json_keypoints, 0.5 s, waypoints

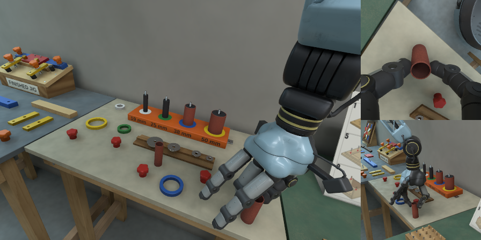R 316 -545 75, -2 3 -100, -39 92 4, 23, tips 0 -25 175, 30 107 170, 0 22 178, -30 107 170. Camera 49 -370 384, 87 2 -49, 9 -99 12
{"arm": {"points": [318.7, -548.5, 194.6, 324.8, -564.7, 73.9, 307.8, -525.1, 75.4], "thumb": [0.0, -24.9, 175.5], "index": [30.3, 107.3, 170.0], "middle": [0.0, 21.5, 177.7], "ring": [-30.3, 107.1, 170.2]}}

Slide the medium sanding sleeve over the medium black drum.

{"arm": {"points": [350.0, -527.2, 224.5, 353.2, -536.6, 104.0, 341.8, -510.6, 105.0], "thumb": [0.0, -11.6, 170.9], "index": [30.3, 99.3, 175.0], "middle": [0.0, 1.8, 169.8], "ring": [-30.3, 98.6, 175.3]}}
